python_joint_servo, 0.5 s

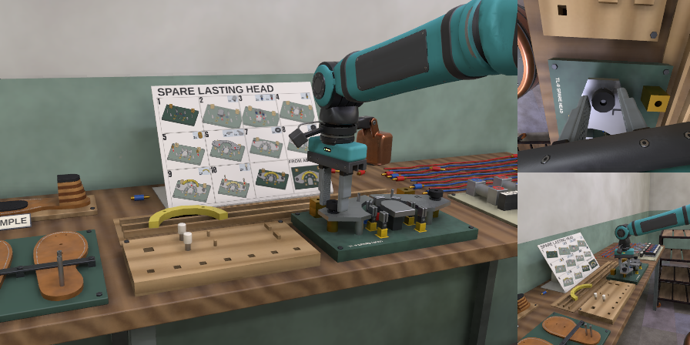R joints 55 5 101 0 75 74, 421 -526 57, -1 0 -100, 78 -63 -1, 38. Base. Camera 348 403 379, 23 -93 -28, -97 -24 2
arm.servo_j([0.969, 0.084, 1.755, -0.003, 1.306, 1.286])
arm.gripper.move(0.038)
base.move(0.000, 0.000, 0.000)

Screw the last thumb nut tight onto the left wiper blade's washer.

arm.servo_j([0.969, 0.082, 1.757, -0.003, 1.299, 0.097])
